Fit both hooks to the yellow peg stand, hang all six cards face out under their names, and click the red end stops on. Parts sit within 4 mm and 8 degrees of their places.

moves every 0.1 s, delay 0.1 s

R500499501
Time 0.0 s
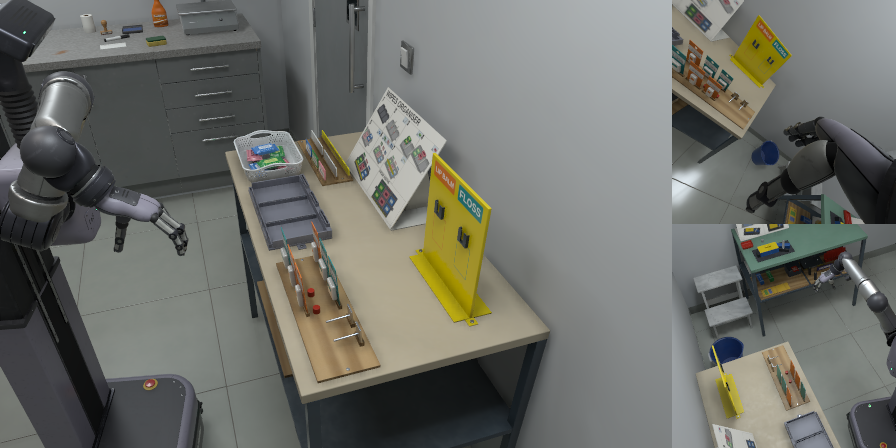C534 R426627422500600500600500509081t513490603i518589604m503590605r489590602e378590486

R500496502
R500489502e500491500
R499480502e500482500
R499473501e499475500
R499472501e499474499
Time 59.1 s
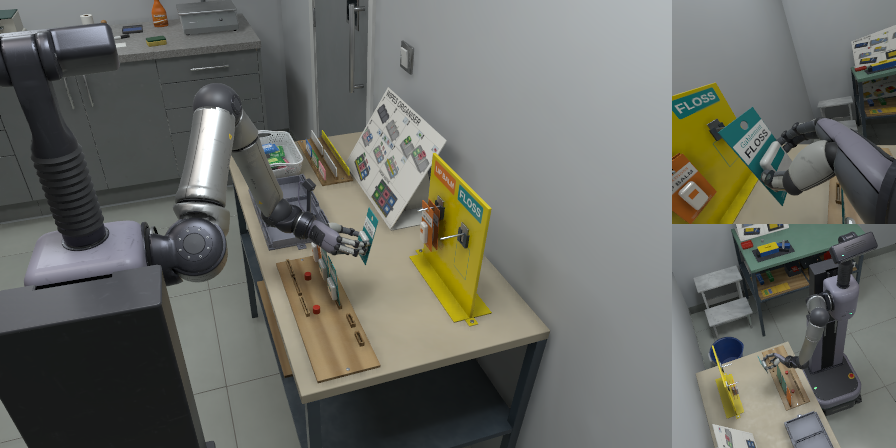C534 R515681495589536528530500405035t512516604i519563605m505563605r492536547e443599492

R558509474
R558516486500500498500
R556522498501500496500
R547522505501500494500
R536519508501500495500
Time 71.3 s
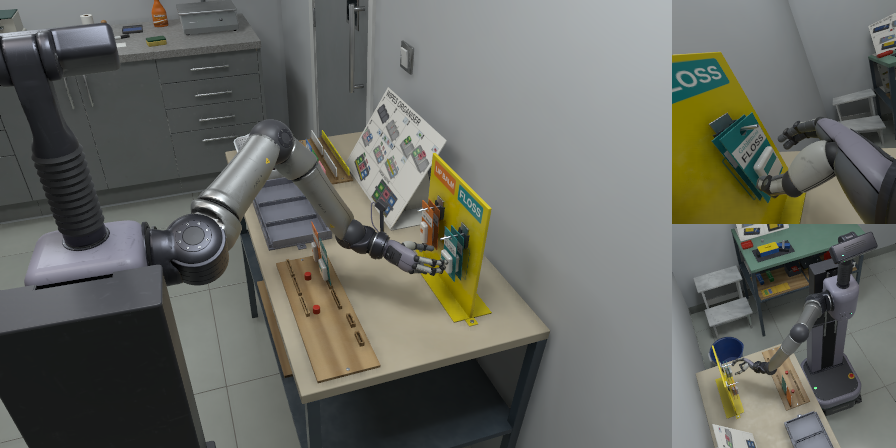C534 R555690493592527528529500404050t512508605i520571606m505570606r492534555e466617496

R443497511t500498500i500500499m500501500r500500501
R438500514500500499500i500501500
R437501514
R437501514501501497500
R437501514501501497500
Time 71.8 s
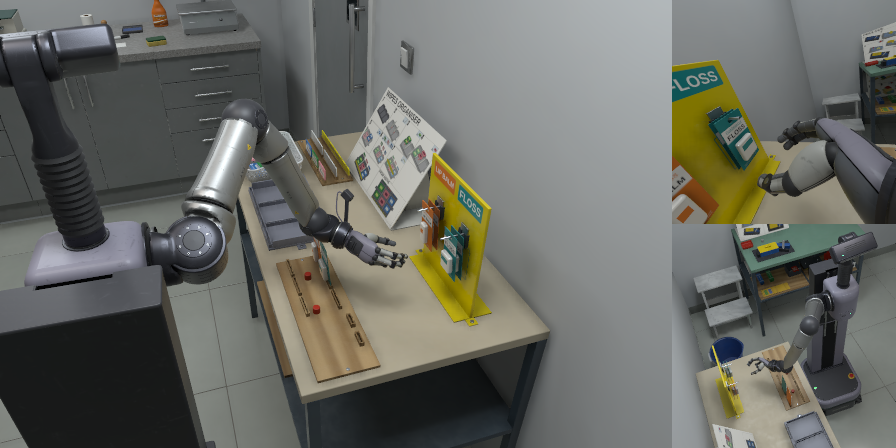C534 R530688497588538528530501405047t513510605i520570605m505569605r492534556e453608496

R437502514501500497500
R437502514501500497500
R437502514
R437503514501500497500
R437504514501500497500
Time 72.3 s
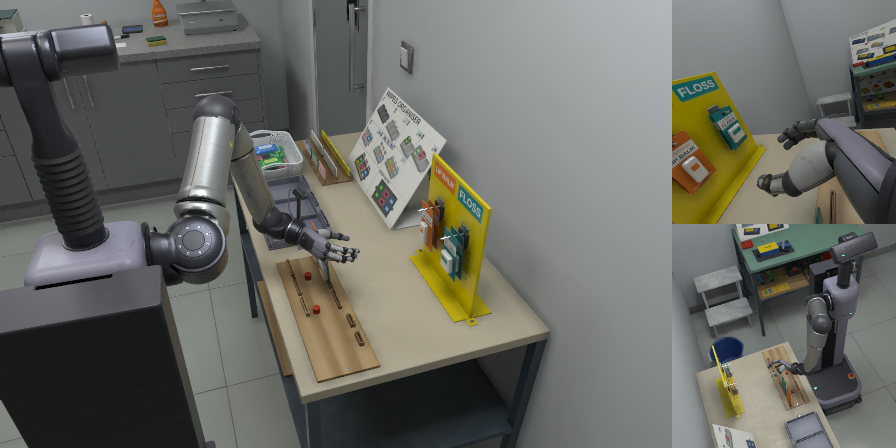C534 R504689503590534529530500405048t513509605i520570605m505570605r492534556e440607497

R442513514502500494500e465520507
R450527513503501490500
R466543510504501486500
R485555507505500484500
R502553504505500486500
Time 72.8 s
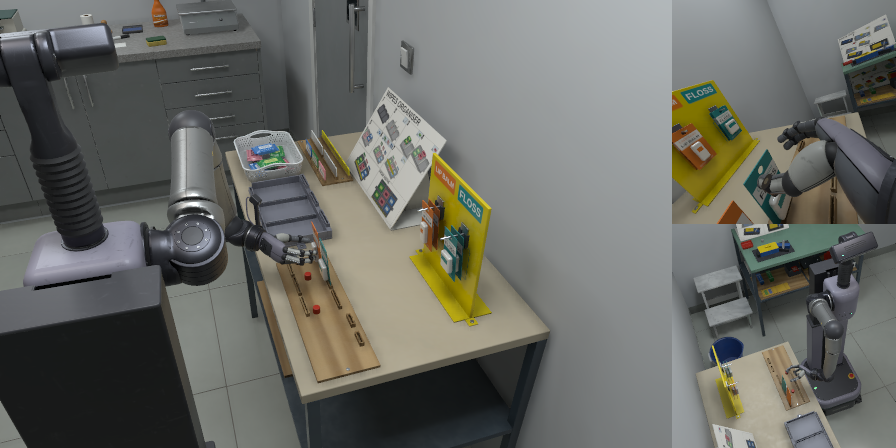C534 R481697509593523529530500405048t513509605i520570605m505570605r492534556e426618501

R513541504503499490500
R514525503
R509511501
hold
R500500499
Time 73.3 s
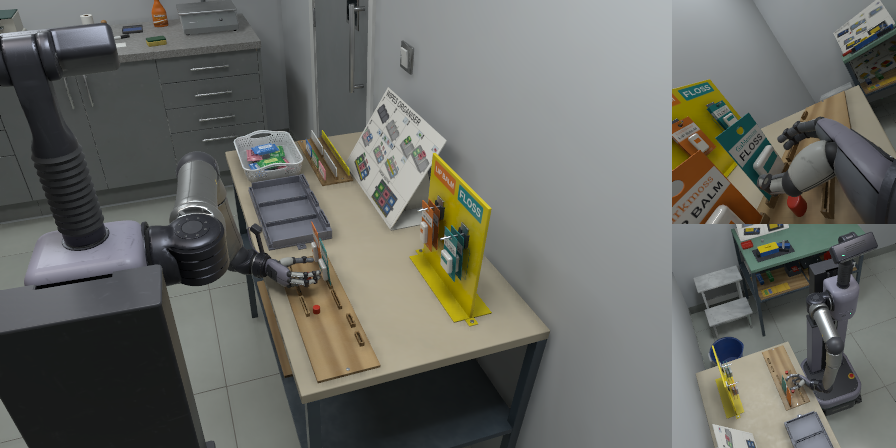C534 R484712511595509530530500405048t513509605i520570605m505570605r492534556e425641504

hold
hold
R504499501
R508500502501501500500
R511500503
R511500503t500504500i500496500m500496500
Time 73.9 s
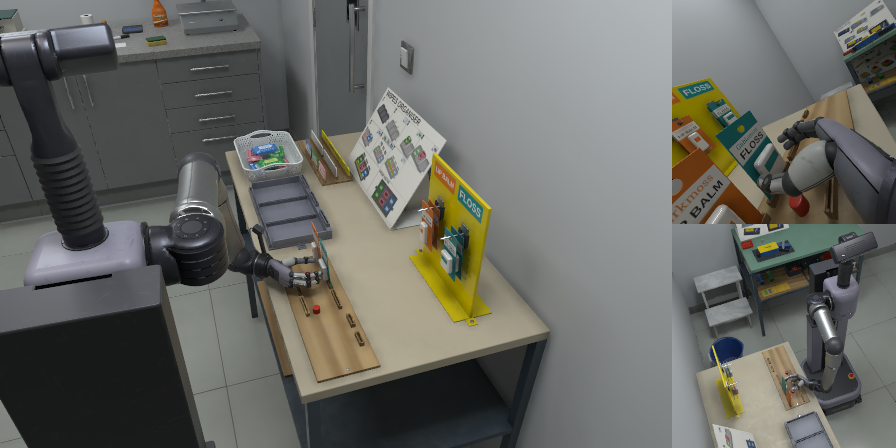C534 R485713511595509530530500405048t513509605i520570605m505570605r492534556e426641504

R508499502t500505500i500495500m500495500
R505499500t500505500i500495500m500495500
Rt500504500i500495500m500495500
Rt500504500i500495500m500495500
Rt500501500i500499500m501500500
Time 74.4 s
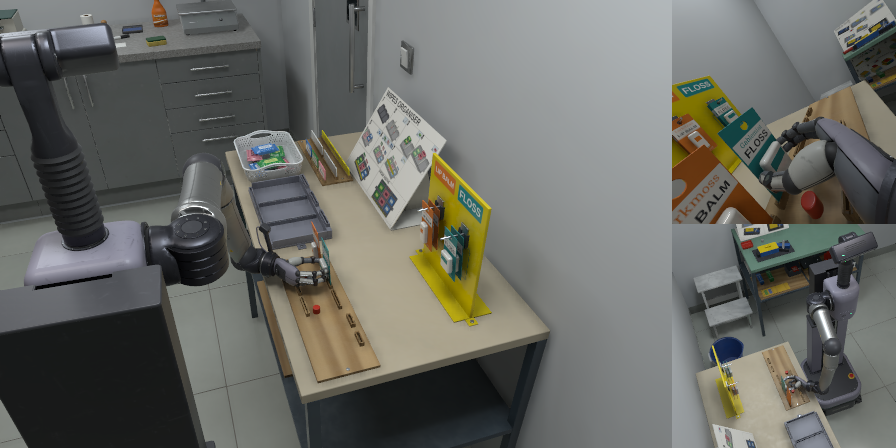C534 R489713512595509529529501404038t513514605i520564605m505564605r492534556e428642505

Rt500506499i500498500m500498500r500500499
Rt501512498i499496499m500496499r500500497
R499498500t501515497i499494499m499494498
R500490500500500501500r500500497
R502479500499500503500t501514497i500491499m500492498r500500498
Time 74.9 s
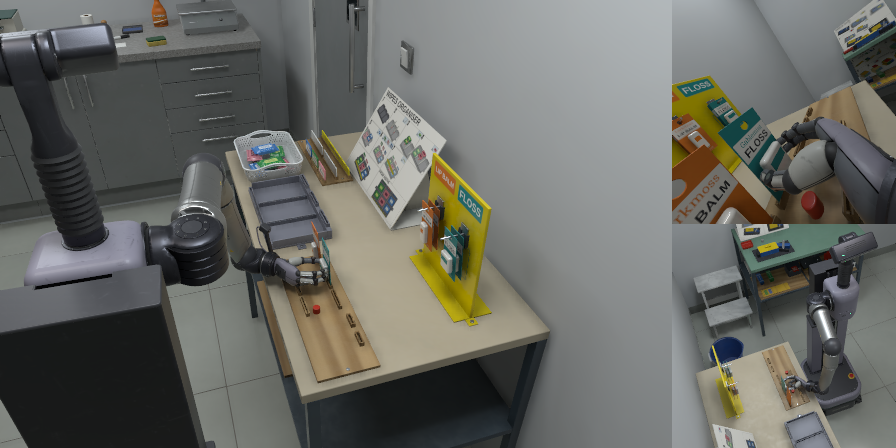C534 R489713512595509529529500404035t513516604i520564605m505564605r492534553e428642505

R511470502497500509500r500500498
R523466503495500514500r500500498
R536466495495500516500
R545468482496500515500t501515497i499493498r500500498
R548473469497501511500e527459489
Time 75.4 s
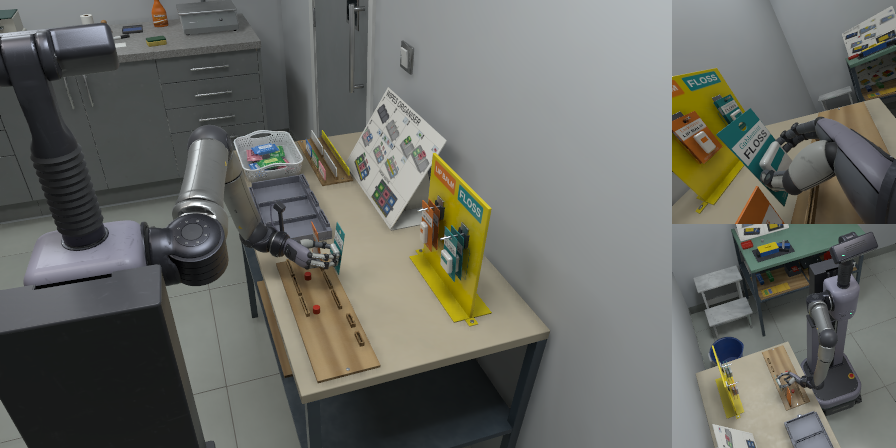C534 R498701512592525529530500405035t513515604i520562606m506563605r492534550e434625504

R548477460498501507500
R548479456498500504500i499493499r500501499
R548480455499500503500
R549482457
R551485461r500501499
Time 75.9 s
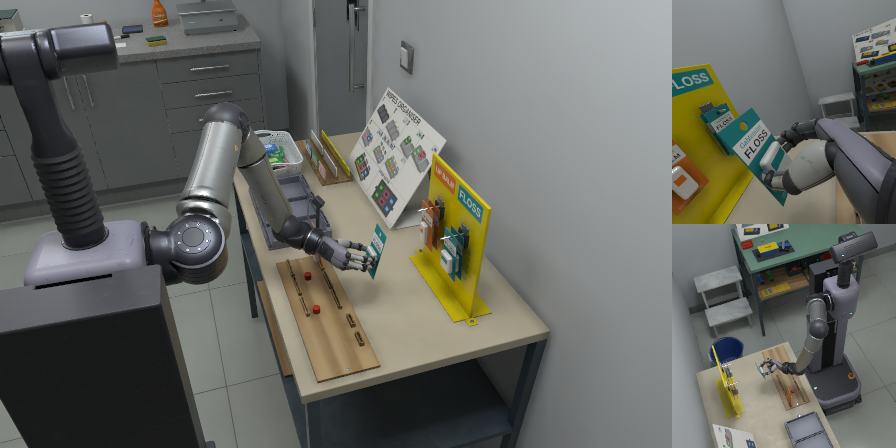C534 R520692496589535528530500405035t513516604i520563605m506563605r492535548e445611500

R555492474500500499500
R557499488501500497500
R551505500501500495500
R540506506501500495500
R523504506
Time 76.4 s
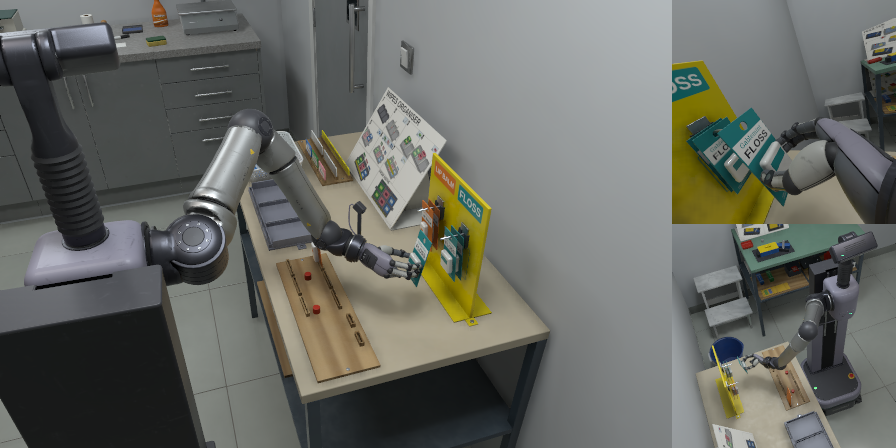C534 R543690488590532528529500404035t513516604i520563605m506563605r492536547e456614499

R510501503501500498500
hold
hold
hold
R503500501501500498500
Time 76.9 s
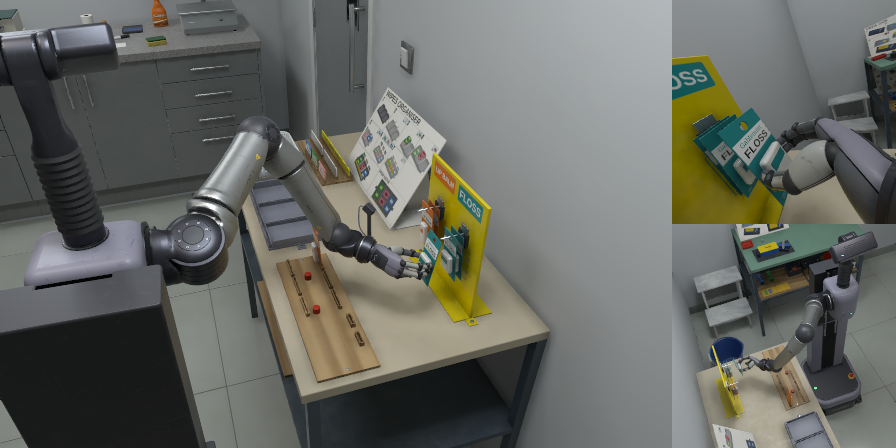C534 R547691489591530528529500404035t513516604i520563605m506563605r492536547e460618499

R508500502502500496500
R511500503502500494500
R512501504502500493500
R511501503503500493500
R510501503503500492500
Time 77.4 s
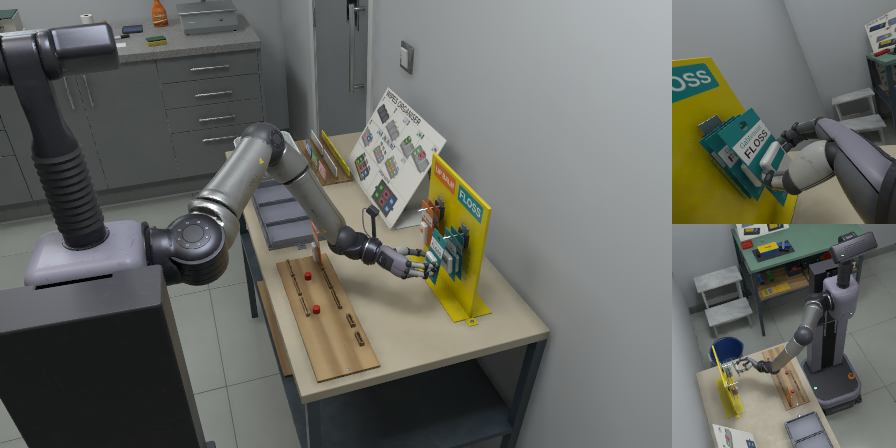C534 R551692491593523529529501404035t513516604i520563605m506563605r492536547e462622499

R509501502503500491500
R508501502503500491500
R507501502503500491500
R506501502503500492500
R504502501502500494500t502515497r499501499
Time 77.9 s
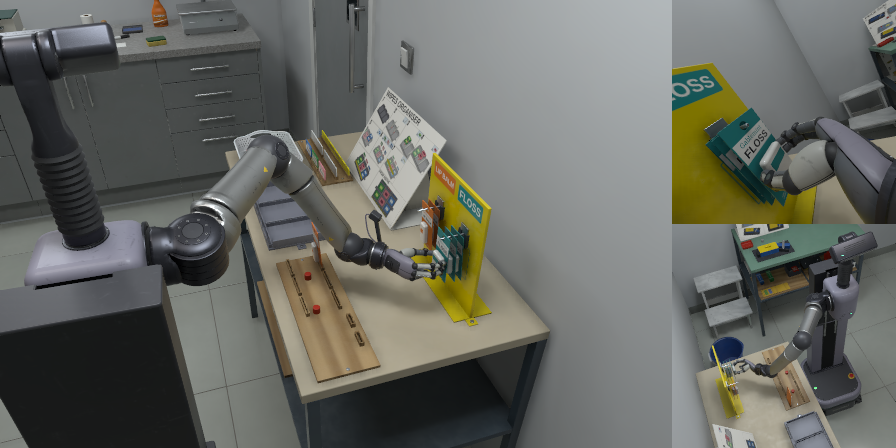C534 R555692492595511529529501404035t513516604i520563605m506563605r492536547e464629500

R503502500t502511498i500494499m499494498
R501502500t500504500i500498500m500498500r501500500
Rt499499500i500501500m500501500r501499501
Rt499498500i500502500m500502500
Rt500497500i500504500m500504500
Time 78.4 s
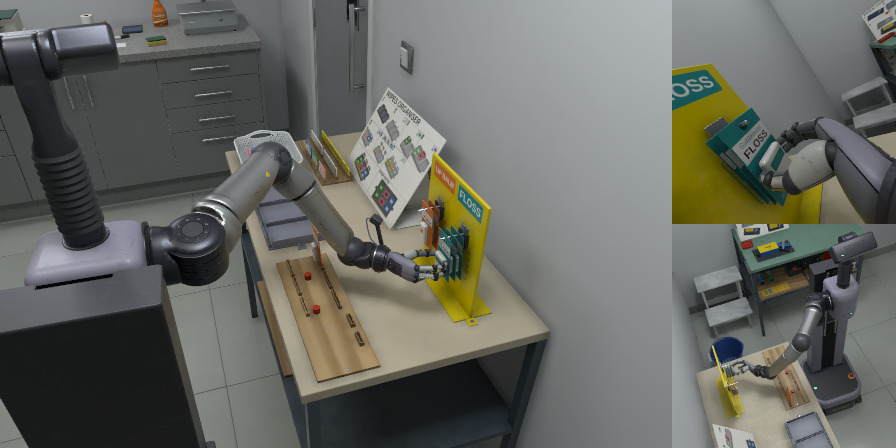C534 R557693492595505529529501404037t513514605i520563605m505564605r492536547e465633500

Rt500496500i500504500m500504500
Rt500494500i500506500m500506500r500499503
Ri500505500m500505500r500499505
Rr500498505
Rr499499505
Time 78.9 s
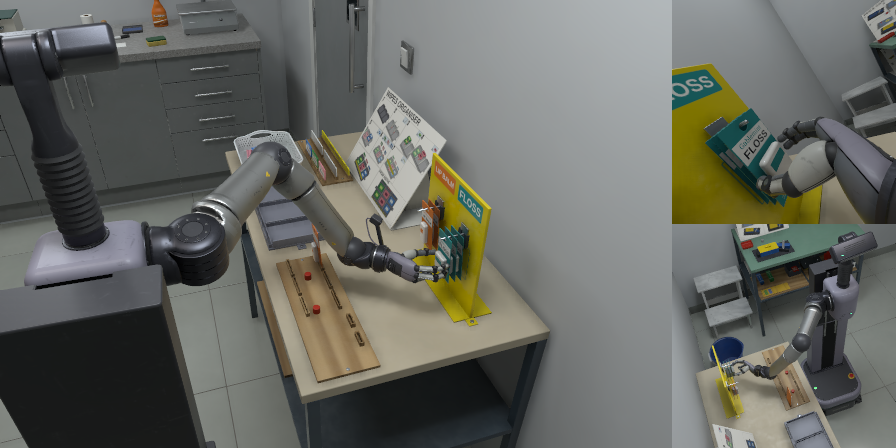C534 R557693492595506529529501404051t512507605i520571605m505571605r492534551e465633500

R497498499499500502500
R494495498498500507500
R489491496496500512500e492474499
R486487495494500517500
R479485497493499520500t500505500i500495500m500495500
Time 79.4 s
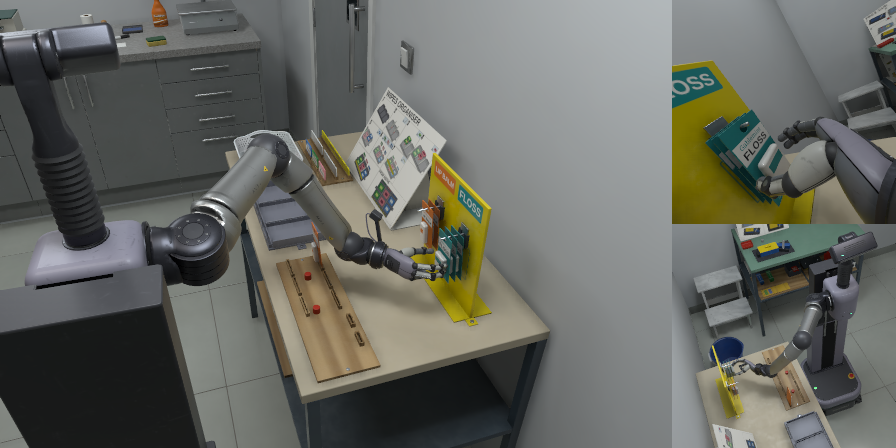C534 R555692492594515529529501404052t513507605i520571605m505572605r491533555e464629500

R471485501493499520500
R460488508494500516500t500505500i500495500m500495500
R449494517497500508500t500504500i500495500m500495500
R442498524t500504500m500496500
R439501528500500499500t500501500i500499500m500499500
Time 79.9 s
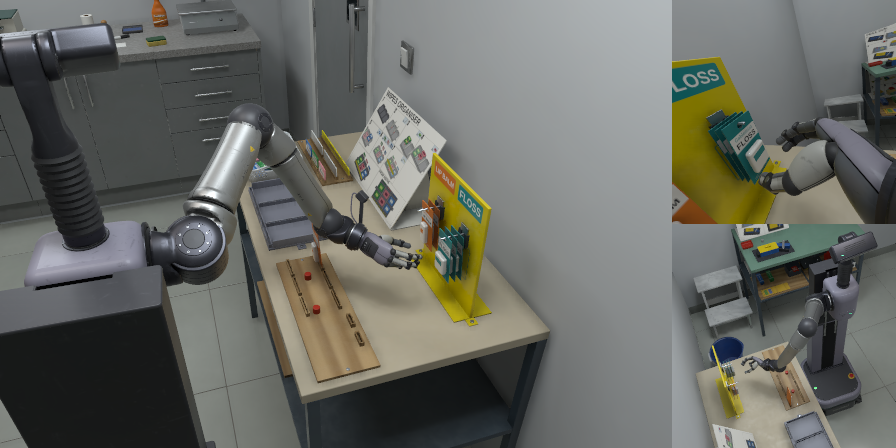C534 R539688495588538528530500405039t513513605i520565605m505565605r491533555e457611497

R438501529501500498500t500504500i500498500m500498500
R438501529501500497500t500502500i500499500m500499500
R438501529501500497500t500504500i500497500m500498500
R438502528t500501500i499500500m500500501
R438502529501500498500m500501500
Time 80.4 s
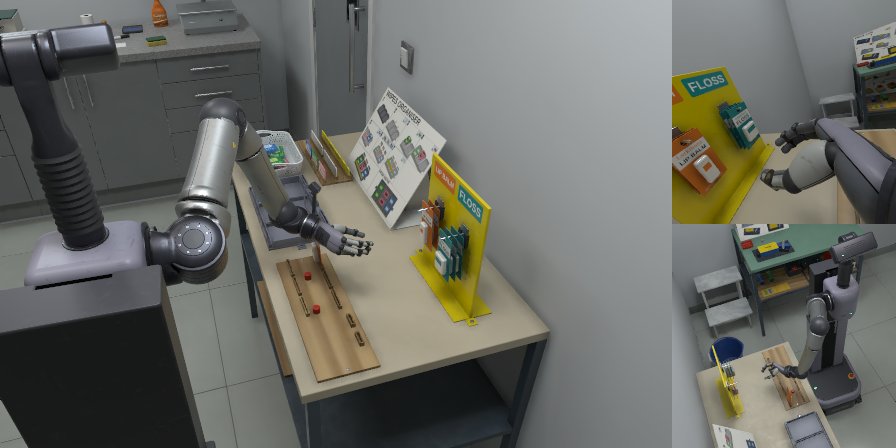C534 R512688508589536528530500405033t513517605i520562605m505562605r491533555e443608498

R438502528501501497500t500499500i500501500m500501500
R438502529e469511503
R438502529501500497500
R442510528501500495500
R448522526503500491500
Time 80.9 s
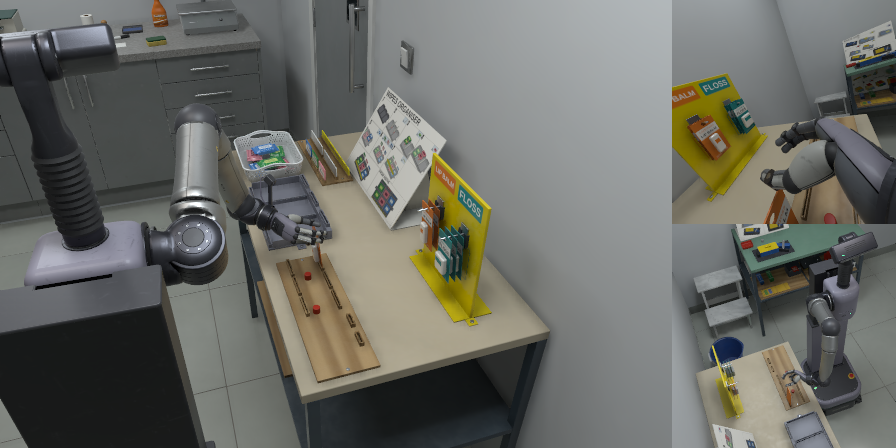C534 R486689520590532528530500405034t513516605i520563605m505563605r491533555e431612499

R463539520504500487500
R482554513505500484500
R500556507505499485500
R513545505504499489500
R515528503
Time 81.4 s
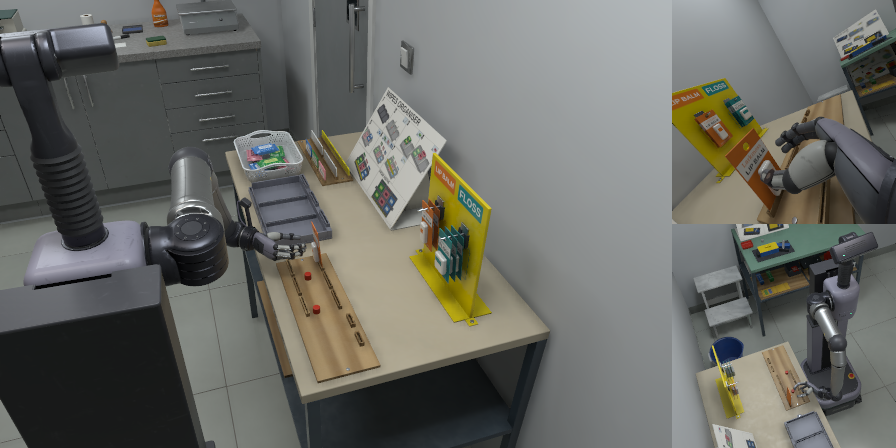C534 R475708528595512529529499404034t513516605i520563605m505563605r491533555e422637504

R510513501
hold
hold
hold
R504499501
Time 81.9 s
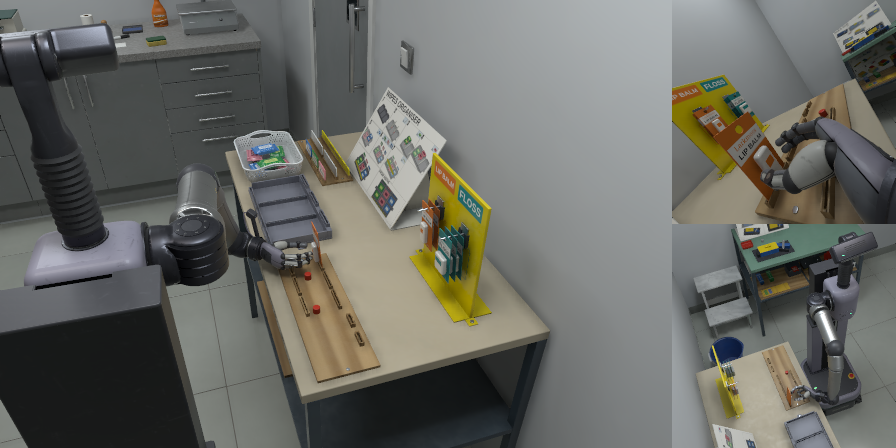C534 R479713529595509530530500405034t513516605i520563605m505563605r491533555e424647504

R509500502
R512500503
R511500503t500505500i500496500m500495500
R508499502i500495500
R505499500t500505500i500495500m500495500
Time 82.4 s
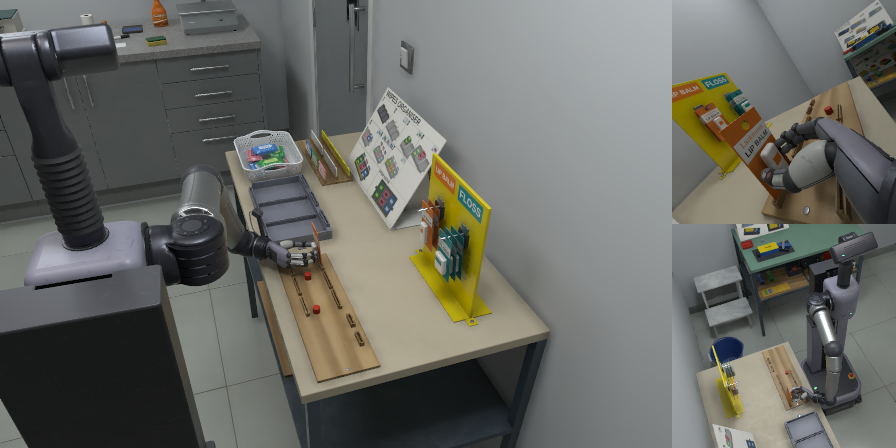C534 R483713530595509530530500405030t513518605i520561605m505561605r491533555e426648504

Rt500505500i500495500m500495500
Rt500505500i500495500m500495500
R499499499t499500500i500494500m500494500
Rt500504499i500498499m500498499
Rt501510497i499497498m500497498r500501498
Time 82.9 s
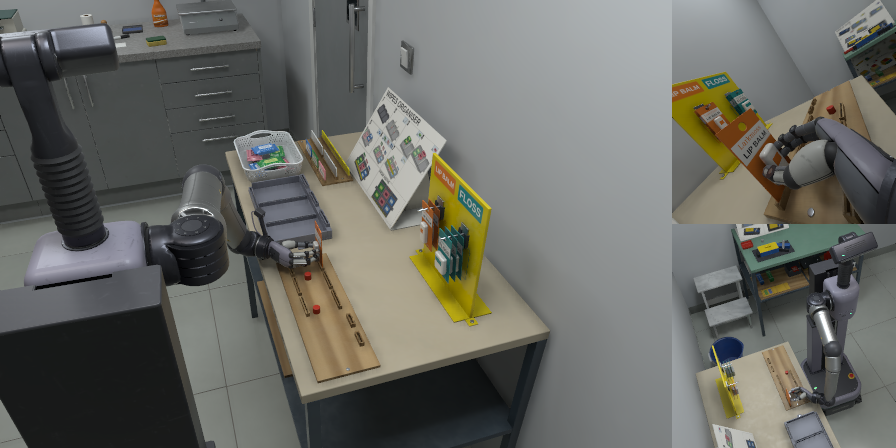C534 R484713530595509530530500405021t513521605i520555606m505555606r491533555e427648504

R499498500t501517495i499495498m500495497r500500497
R500491500
R501482500499500502500t501514496i499493498m499493497r500500498
R509473502498500507500i499492498r500500498
R518469503496500513500r500500498
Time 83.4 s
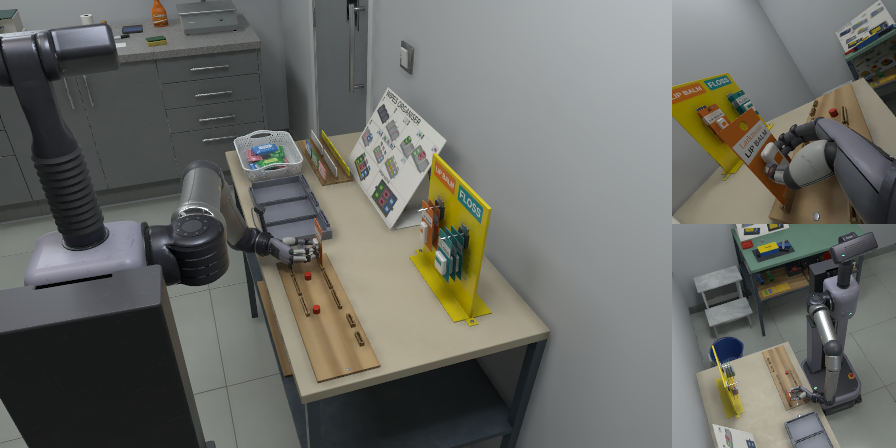C534 R484711530595510530530500405019t513524604i520555605m506556605r491534552e427646504

R531467499495500516500e520448500
R540467492495500515500r500501498e526447496
R546470482497501512500e526454494
R548474475498501508500
R549477470499500505500m500493498r500501498
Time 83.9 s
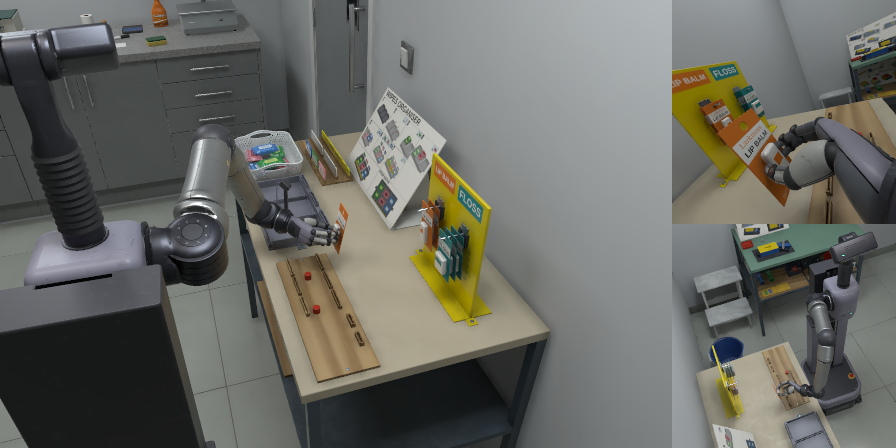C534 R499697528591531528530500405019t513524604i520555605m505555605r491535549e435625504

R549478468499500503500
R550480470499500502500
R552484475
R555493486500500499500
R554501498501500497500
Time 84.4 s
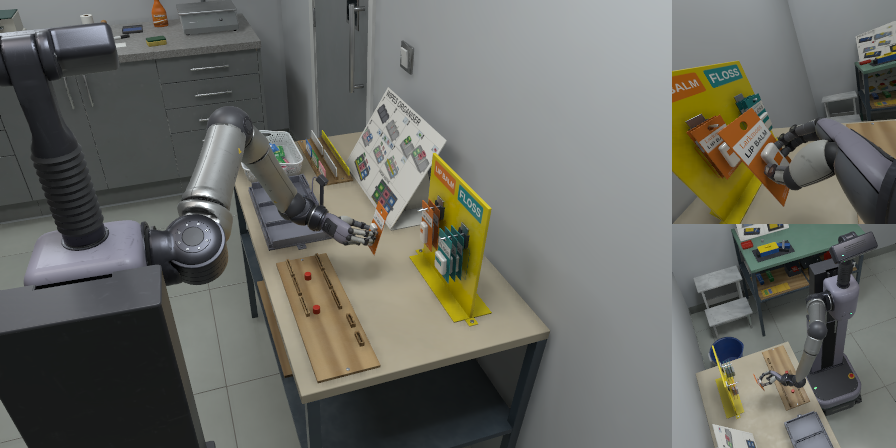C534 R522689516589535528530500405019t513524604i520555605m505555605r491535547e446613500

R546505505501500495500
R535506507501500495500
R520503505
R508501502
hold
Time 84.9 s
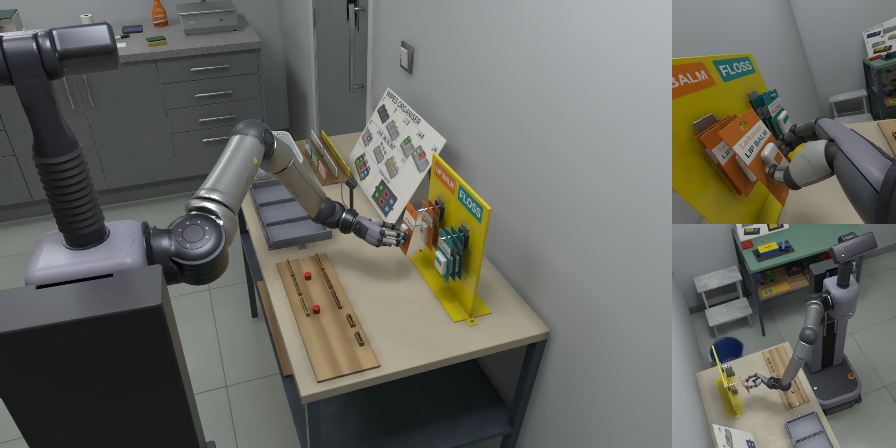C534 R538691518591530528530499405019t513524604i520555605m505555605r491535547e456621501

R499499499501500500500
hold
hold
R503500500501500498500
R507500502502500496500
R510501503503500494500
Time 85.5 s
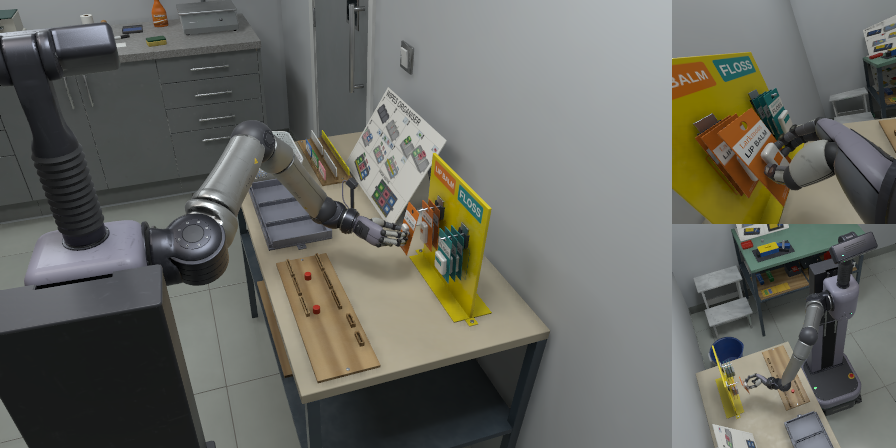C534 R539691518591529529530500405019t513524604i520555605m505555605r491535547e456622501

R511501503503500493500
R511501503503501493500
R510501502503500492500
R509501502503500491500
R508502502503500490500
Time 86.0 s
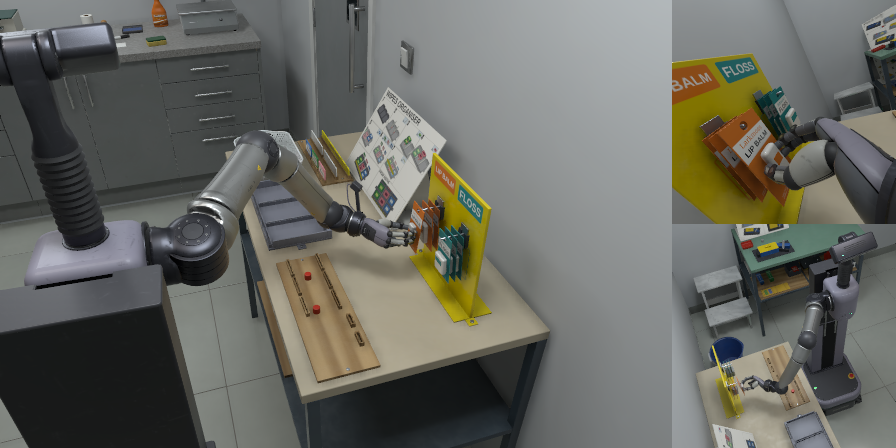C534 R544692520594519529529501404019t513524604i520555605m505555605r491535547e458628502

R507502502503500491500
R506501501503500492500
R505501501502500494500
R503501500t502510497i499494498m500495498r500501500
R501501500t501503499i500498499m500498499r500501500
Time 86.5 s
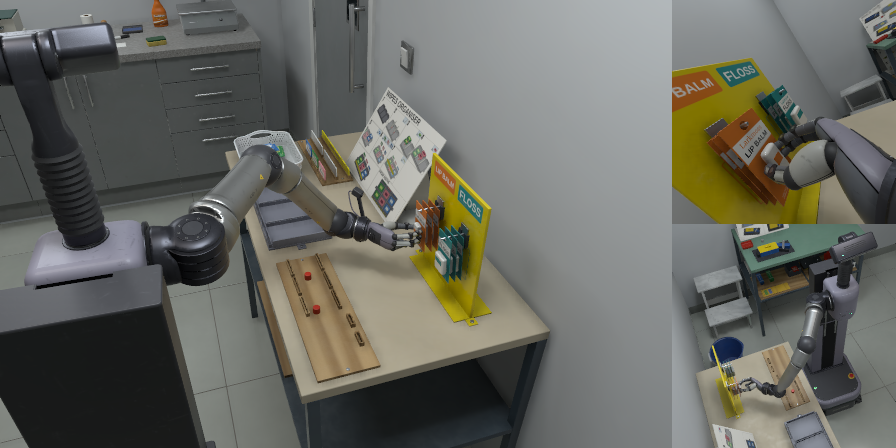C534 R547692521595507529529502404019t513524604i520555605m505555605r491535547e459637503

R500501500t500499500i500501500m500501500r500499500
Rt500498500i500502500m500503500r500499500
Rt500498500i500504500m500504500
Rt500496500i500504500m500504500
R499499499t500493500i500507500m500507500r500499504
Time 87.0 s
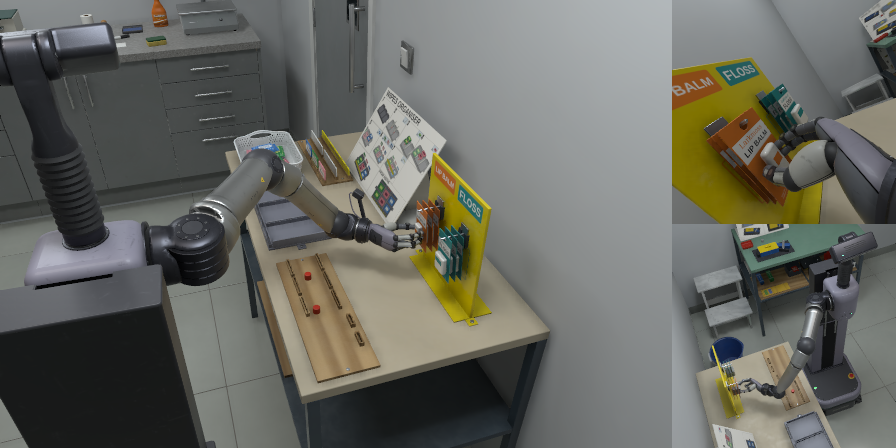C534 R548693521595505529529501404024t513521604i520557605m505558605r491535547e459638503

hold
Rr500499505
Rr500500505
R498498499500500501500
R496496498499500504500
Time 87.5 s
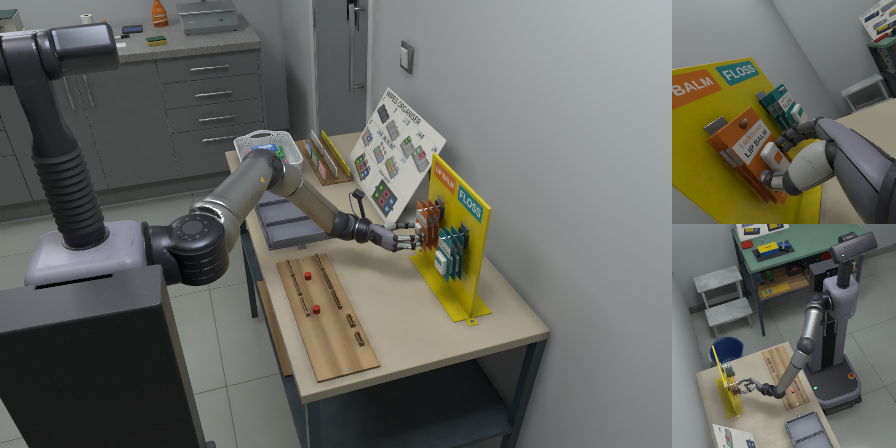C534 R548693521595505529529501404038t513514604i520564605m505565605r491534552e459638503

R492493497497500509500e495479500
R488489495495500515500
R485487494494500519500t500504500i500496500m500496500
R482486492493499521500t500505500m500495500
R479488491493499522500t500501500i499500500m500499500
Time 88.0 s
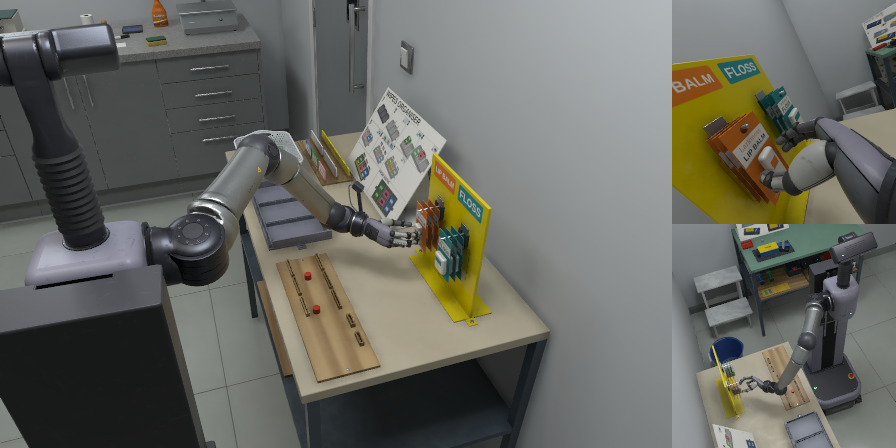C534 R544691520593521529529501404037t513515604i520564605m505564605r491534555e458628502

R474493486493500522500t500506499i500498500m500498499
R470499482493500522500t500502500m500498500
R465504478493500522500t500504500i500498500m500497500
R462506476493500522500t500508498i499496499m500495499r500500498
R461508474493500523500t500499500i500500501m500500501r500499500
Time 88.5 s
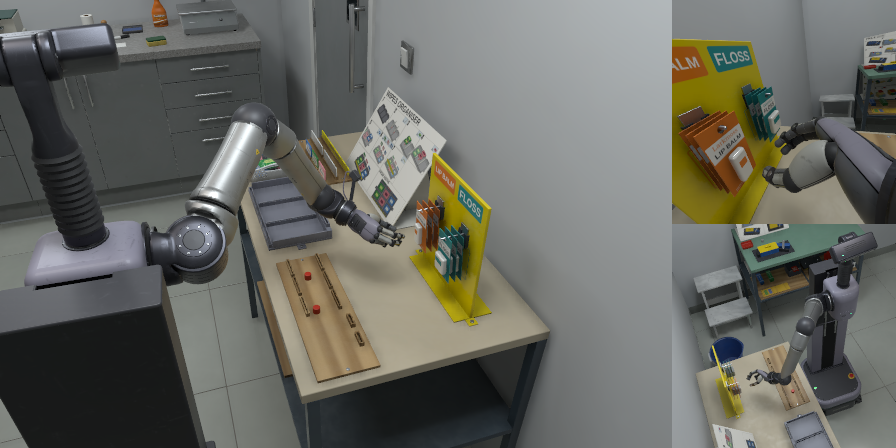C534 R533690514581553526530500405027t513520604i520560605m505559605r491534555e459609495

R461508474493500523500i500501501m500502501
R461509474493500523500e510477479
R461509474493501522500m500501500
R461509474493501522500
R461509474493501522500
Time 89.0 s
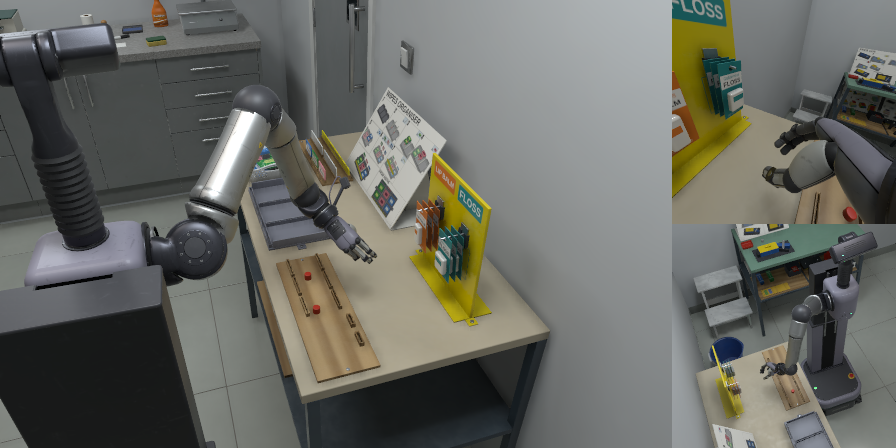C534 R515695503558579519530501405028t513520604i520560606m505560606r491533555e463597486

R461510474493500522500
R462511474493500523500
R463513475493500523500
R465517477493500523500
R469526482493500522500
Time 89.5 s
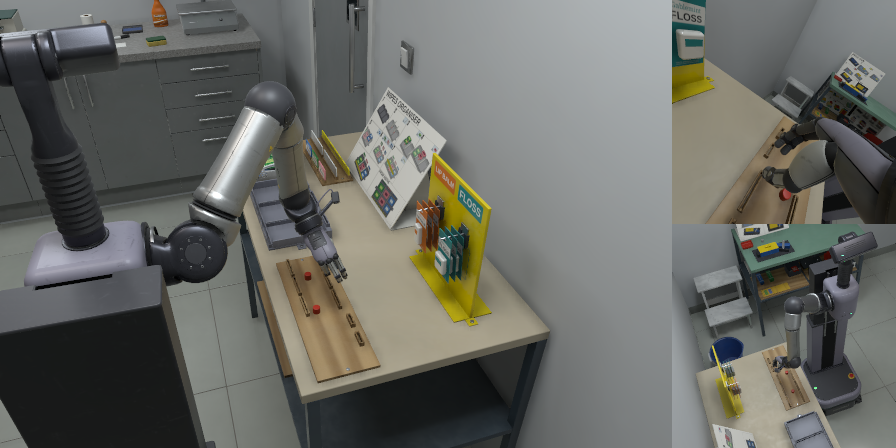C534 R498700491529595510530501404028t513519604i520560606m505560606r491533555e471593477

R474533487494500521500
R482536492495500516500
R489532496497500511500
R494521498
hold
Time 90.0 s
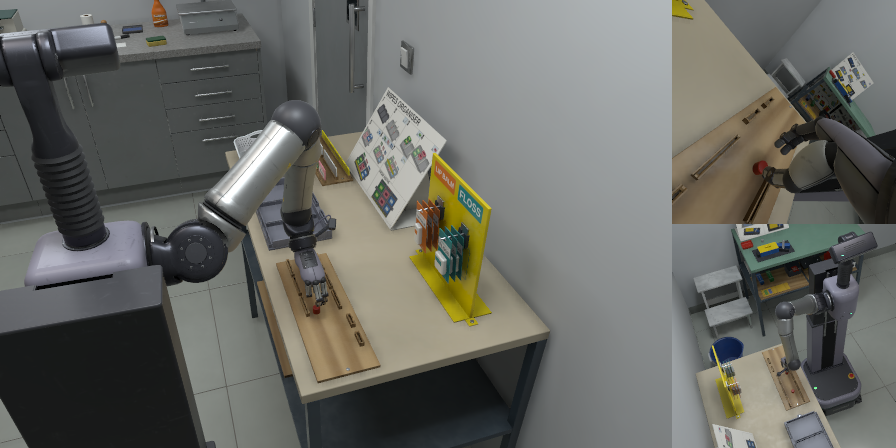C534 R487713486502600501530500404028t513519604i520560606m505560606r491533555e482603477

hold
hold
hold
R499505500
R499511500
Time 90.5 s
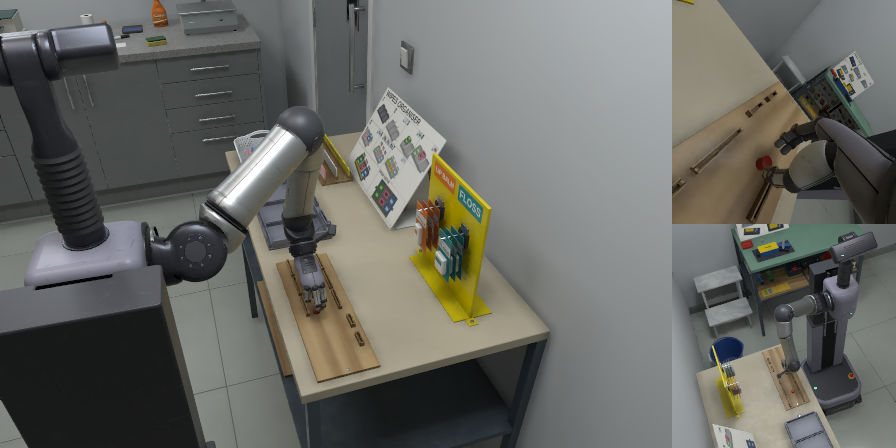C534 R487716485500600501530501404028t513519604i520560606m505560606r491533555e483605478

R499514500
R499514500499500499500t500503501i500494500m500495500
R499510500t500504501i500493500m500494500
R499505500t500505500i500493499m500494499
Rt500506500i500493500m500494500
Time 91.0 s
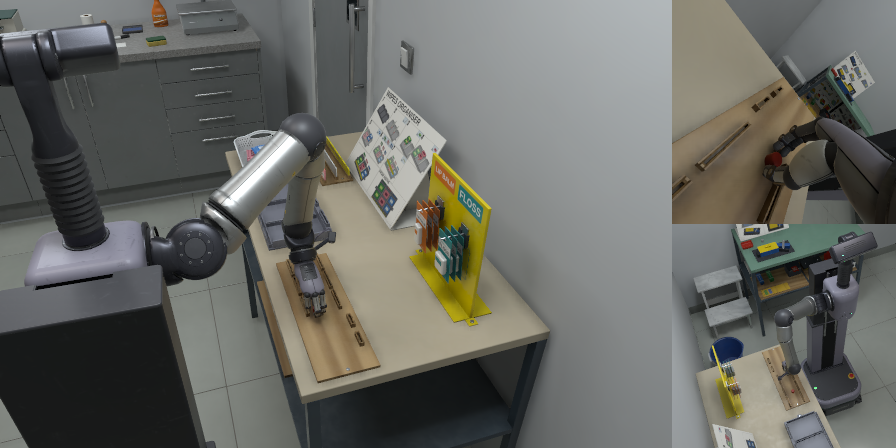C534 R487721486501600500530500404020t513522605i520554606m505555606r491533555e483609481

Rt500506500i500494500m500495500
Rt500505500i500494500m500495500
Rt500505499i500497499m500498499
R499500500t501513495i499494497m500495497r500501499
R499498500t502521491i498491495m499492495r500500497
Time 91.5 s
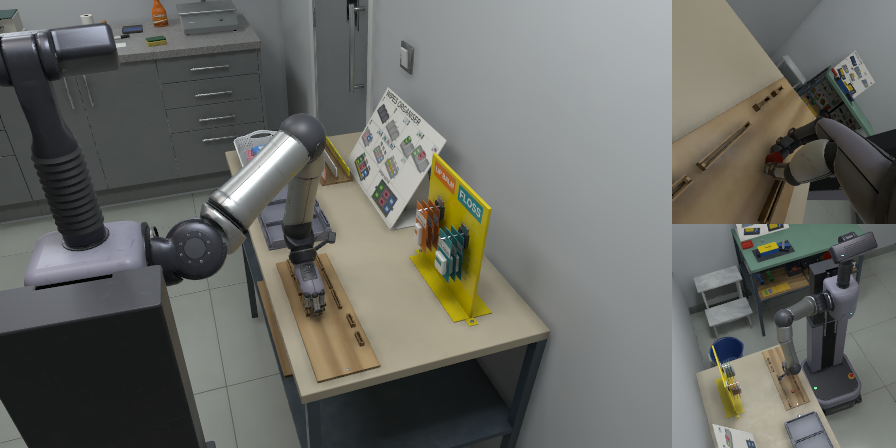C534 R487722486501600500530500404012t513525605i520549606m505551606r491533555e483610481

R500486500501500497500t502522491i498489495m499491495
R503473499502500493500m499490496r500500498
R511466500504500487500m500490496r500500498
R521466500506500482500r500500498
R528469500507500479500i497489496r500500498
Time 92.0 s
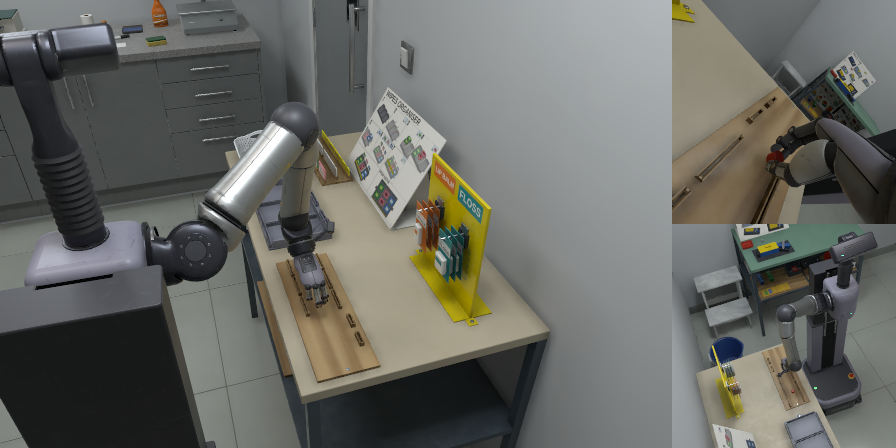C534 R489713486510599503530500404009t513528604i521549605m505550605r491534551e480603479

R531472500507500477500
R532474501507500477500r500501498e468484508
R532474501507500477500e468488510
R532475501507500477500e470493511
R532476500507500477500r500501499
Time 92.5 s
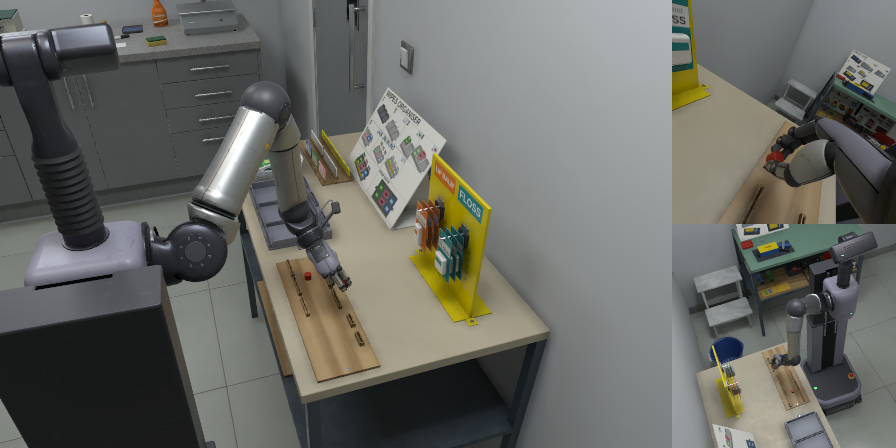C534 R503703487539591513530500404009t513528604i521549605m505551605r491534549e468594481

R531477500507500476500
R530478501507500476500
R529479501506500477500m499489495r500501499
R529481501507500477500
R529482500507500477500
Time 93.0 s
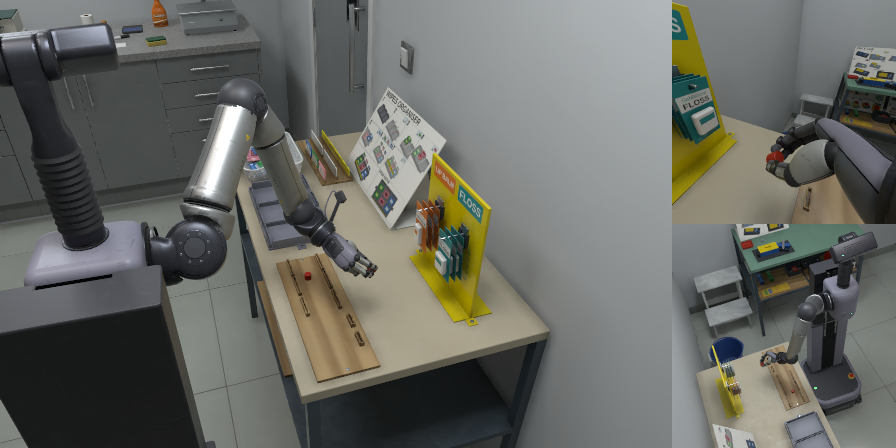C534 R519691487570568522529500404009t513528604i520549605m505550605r491536547e456595486

R529483500507500477500
R529483500507500477500
R529483500507500477500
R529483500507499476500
R529484501507499477500
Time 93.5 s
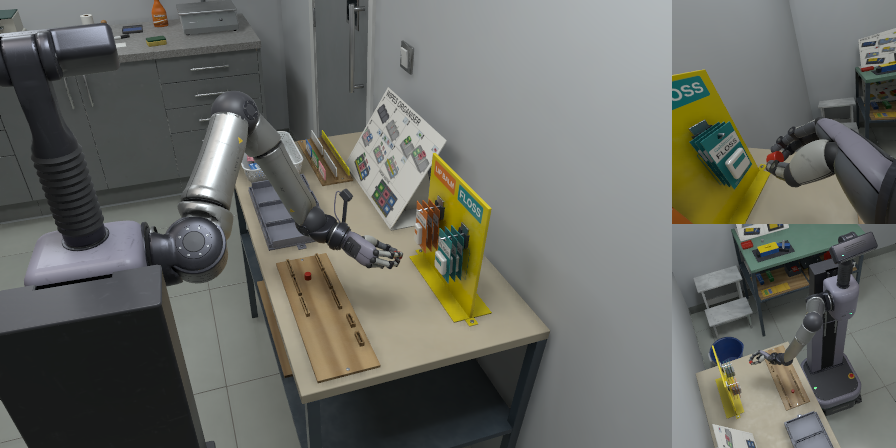C534 R533683488588538527529500404009t513528604i520549605m504550605r491536547e451604495

R531487502507500477500
R533490504507500478500
R531495505506500481500
R525498506504500485500
R515499504502500491500
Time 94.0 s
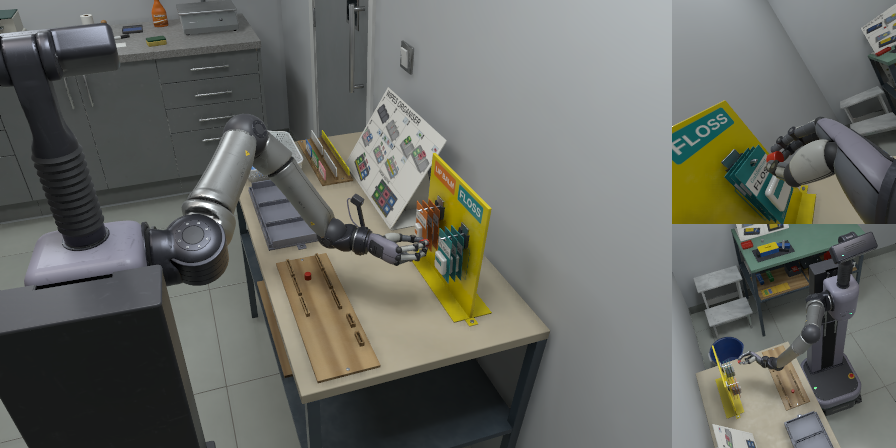C534 R547678490595506530530500404009t513528604i520549605m504550605r491536547e453618501

R506499501
hold
hold
hold
R502499500501501499500
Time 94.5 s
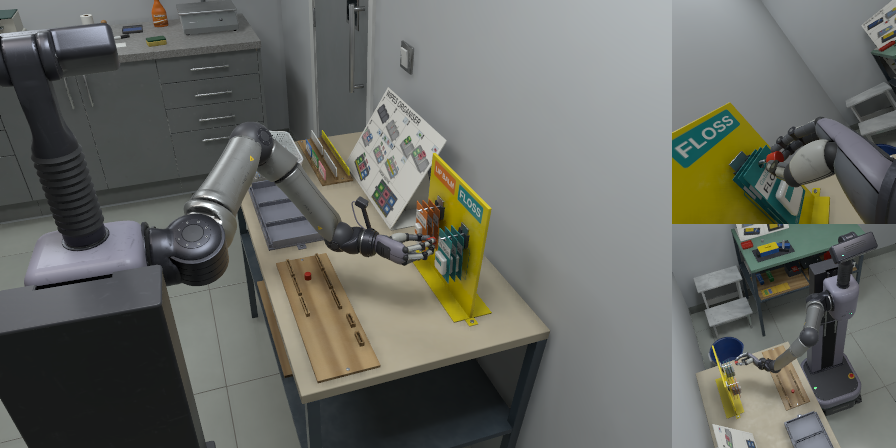C534 R549678491596500530530499404009t513528604i520549605m504550605r491536547e456622501

R504499501501503499500
R506499502501504499500
R507499502500504499500
R508498502
R508498502t501519493i497488496
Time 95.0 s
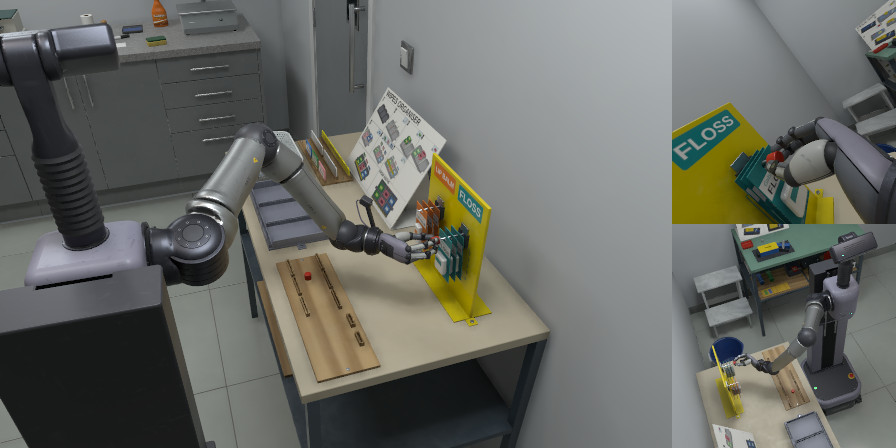C534 R552678491597498526526500403009t513528604i520549605m504550605r491536547e458623501

R508498502
R507499502
hold
hold
R500500500
